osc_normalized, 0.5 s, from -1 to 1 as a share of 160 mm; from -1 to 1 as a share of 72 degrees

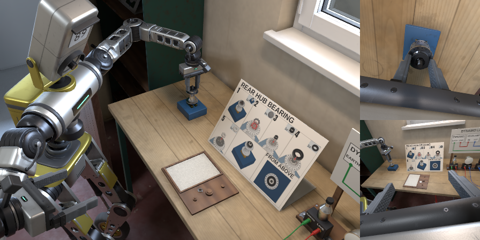R 322 -373 441, 47 84 -26, 88 -46 10, 110. L 356 468 141, 1 0 -100, -72 -69 0, 36. Base. Camera 664 -742 1019, -22 73 -65, 96 29 0

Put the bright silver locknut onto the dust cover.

[0.000, 0.000, 0.000, 0.000, 0.000, 0.000, -1.00, 0.002, 0.000, 0.002, 0.004, 0.004, 0.001, 0.07, 0.000, 0.000, 0.000]
